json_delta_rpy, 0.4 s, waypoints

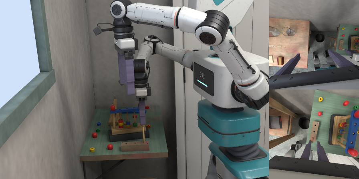R 353 -218 141, 0 0 -100, -18 -98 0, 24. L 474 121 415, 0 0 -100, 0 -100 0, 128. Base. Camera 674 1291 750, -18 -94 -28, -98 21 -6

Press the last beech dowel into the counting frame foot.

{"right": {"position": {"x": 1.1, "y": 6.5, "z": -14.8}, "rotation": {"roll": 0.0, "pitch": 0.0, "yaw": 0.5}}, "left": {"position": {"x": 0.0, "y": 0.0, "z": 0.1}}, "base": {"forward": -0.1, "left": 0.0, "turn_left": 0.0}}
